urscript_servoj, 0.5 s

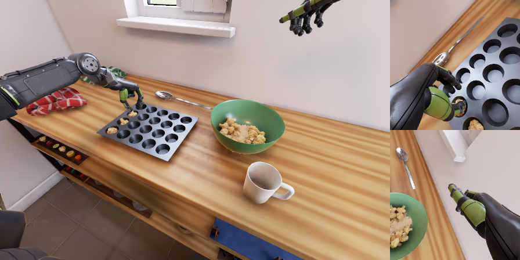R joints 121 17 -86 40 102 -84 -3, 622 -136 334, 0 -1 -100, 87 49 -1, 0, tips 64 96 80, 23 81 105, 5 84 111, -13 78 105, -32 69 91. L joints 106 65 -105 77 106 -55 -15, 570 406 68, 0 -1 -100, -92 40 0, 23, tips 16 -28 124, 24 -65 126, 6 -66 125, -10 -41 62, -22 -40 57. Torso joints 281. Base. Head 15 42. Camera 104 24 437, 72 19 -67, 26 -97 0
servoj([2.1098, 0.3043, -1.5033, 0.7000, 1.7791, -1.4665, -0.0477]) # right
rq_move(255) # right
set_thumb([0.064, 0.096, 0.080]) # right
set_index([0.023, 0.081, 0.105]) # right
set_middle([0.005, 0.084, 0.111]) # right
set_ring([-0.013, 0.078, 0.105]) # right
set_little([-0.032, 0.069, 0.091]) # right
servoj([1.8536, 1.1322, -1.8353, 1.3381, 1.8566, -0.9616, -0.2638]) # left
rq_move(194) # left
set_thumb([0.016, -0.028, 0.124]) # left
set_index([0.024, -0.065, 0.126]) # left
set_middle([0.006, -0.066, 0.125]) # left
set_ring([-0.010, -0.041, 0.062]) # left
set_little([-0.022, -0.040, 0.057]) # left
set_torso([0.281])
set_base([0.000, 0.000, 0.0000])
set_head([0.2613, 0.7337])

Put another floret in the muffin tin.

servoj([2.1107, 0.3013, -1.5031, 0.6945, 1.7793, -1.4678, -0.0499]) # right
set_thumb([0.064, 0.095, 0.079]) # right
set_ring([-0.013, 0.079, 0.105]) # right
servoj([1.9729, 1.0611, -1.8985, 1.6579, 1.6254, -0.9054, 0.3142]) # left
set_thumb([0.016, -0.027, 0.124]) # left
set_ring([-0.010, -0.041, 0.065]) # left
set_little([-0.022, -0.040, 0.058]) # left
set_head([0.2588, 0.7336])
